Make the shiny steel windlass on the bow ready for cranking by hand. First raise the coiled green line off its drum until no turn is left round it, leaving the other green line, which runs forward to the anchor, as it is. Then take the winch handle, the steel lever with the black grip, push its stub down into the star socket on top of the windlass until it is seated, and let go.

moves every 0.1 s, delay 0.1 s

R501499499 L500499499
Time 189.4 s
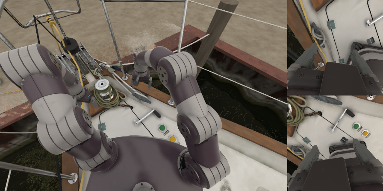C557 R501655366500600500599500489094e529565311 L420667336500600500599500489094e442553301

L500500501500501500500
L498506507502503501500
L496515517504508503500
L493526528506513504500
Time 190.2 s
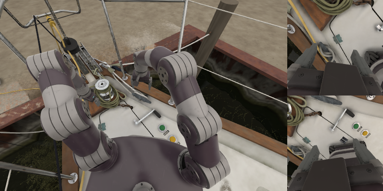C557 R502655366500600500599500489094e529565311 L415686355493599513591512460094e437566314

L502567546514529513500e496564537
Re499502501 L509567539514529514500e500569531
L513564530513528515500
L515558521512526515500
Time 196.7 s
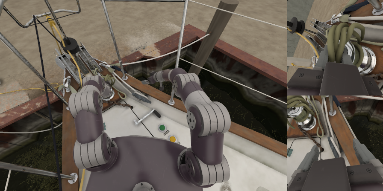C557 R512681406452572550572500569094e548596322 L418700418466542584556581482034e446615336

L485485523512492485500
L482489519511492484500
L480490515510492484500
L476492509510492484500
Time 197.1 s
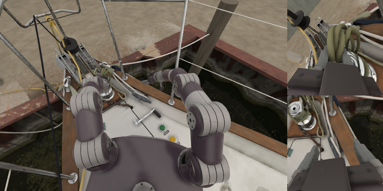C557 R512681406452572550572500569094e548596322 L411695428465537586573569501034e443618337

L472493504509492483500
L468495498508492483500
L467496495508492482500
L468498493508492482500
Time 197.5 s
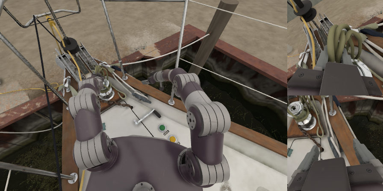C557 R512681406452572550572500569094e548596322 L399693430463535586585550516034e437621336

L469500492508492482500
L471502490507492482500
L475505488506491482500
L477507488505490482500
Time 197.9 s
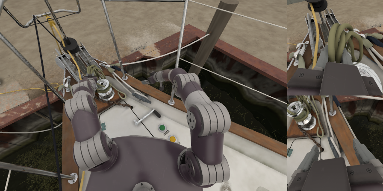C557 R512681406452572550572500569094e548596322 L386694427462535586592526530034e430624333

L478510487504490482500
L479512486504491482500
L481513486504491483500
L482515486504490483490
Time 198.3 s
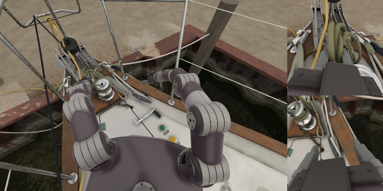C557 R512680406452572550572500569094e548596322 L377699422460540582590502543033e425626331

L483516486504490483500
L484518485504490483500
L486521485503490483500
L487522485503490483500
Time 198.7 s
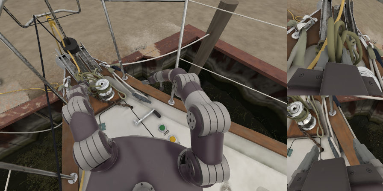C557 R512680406452572550572500569094e548596322 L369706417458545579581479555032e421631329

L488521486503489483500
L490518487503490485500
L493513490502493489500
L497507494502496494500
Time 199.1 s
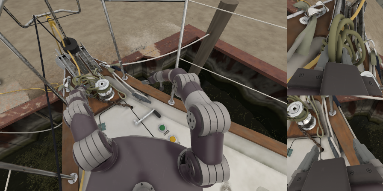C557 R512680406452572550572500569094e548596323 L364716411458552574566461564032e419638326

hold
hold
hold
hold
L501498499500500500540
